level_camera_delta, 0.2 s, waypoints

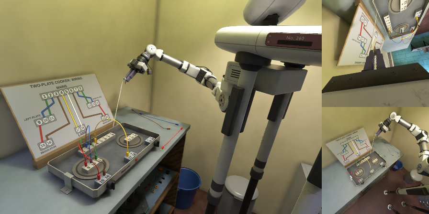R -170 232 1018, -51 68 -52, 73 2 -68, 7. Base. Camera 539, 3 35 94, 100 -9 0

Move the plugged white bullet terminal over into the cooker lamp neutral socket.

R511526541500498499493 B500500500
